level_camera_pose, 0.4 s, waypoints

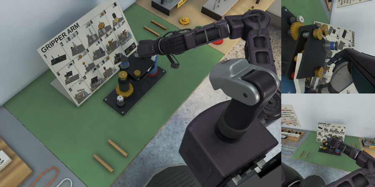R 12 833 714, -12 77 63, -98 0 -18, 36, tips 13 6 104, 13 73 105, 5 36 62, -8 34 55, -18 34 49. Base. Camera 1022, 0 85 53, 100 0 0
R503708428488577563402500482036t500500500i500500500m500500500r500500500l500500500 B500500500

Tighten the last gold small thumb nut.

R506700429501589546400500503040t500497500i500503500m500500499l501499501
